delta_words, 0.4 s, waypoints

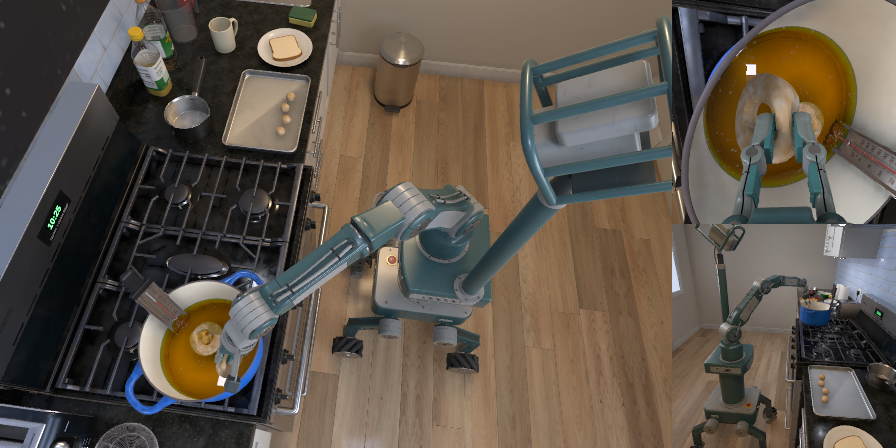R -215 955 167, -42 88 -22, -91 -42 3, 12. Base. Camera 2052, 2 89 46, 100 -2 0

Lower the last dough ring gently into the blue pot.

R left 11 down 44 away 1 tipnear 6 tipright 9 close 1 B500500500
